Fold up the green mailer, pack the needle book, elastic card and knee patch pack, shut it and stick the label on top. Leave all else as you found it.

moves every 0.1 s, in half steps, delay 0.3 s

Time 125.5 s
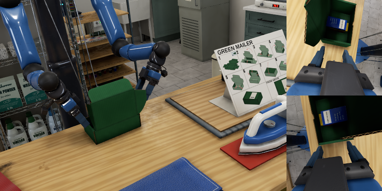C526 R418654523530593518551500414080e358614578 L482644554442572461445500584053e462609632

R496522500 L537508425483474519500
L512526430494482506500
L486530444500492500500
L461524471502502499500
L451514502502508499500
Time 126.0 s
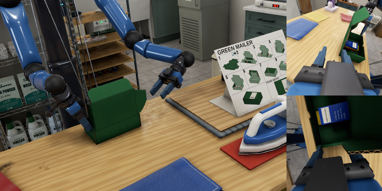C526 R419658522530594518552500414080e358614577 L497640535437537432427500568050e476598623

L454506529502510499500
L458504539500514500500
L450504529500518500500
L442504511500522500500
L438504495501522502500
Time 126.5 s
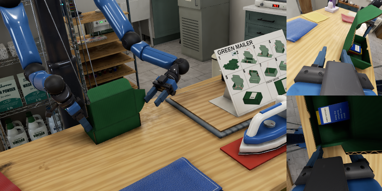C526 R419658522531593518552500414080e358614577 L488643534435538434429500571049e470602625

L438502479501520502500
L445502466500516500500
L457502459500512500500
L470502462
L483502473502500499460
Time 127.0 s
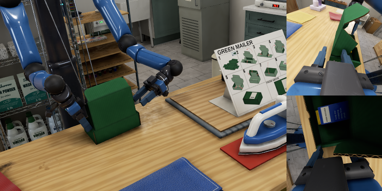C526 R419658522530594518552500414080e358614577 L474643537423537447443500582050e466604624

L495502487502500499460
L501500493500500500460
R500520504499500503500
L500502496500498500460
hold
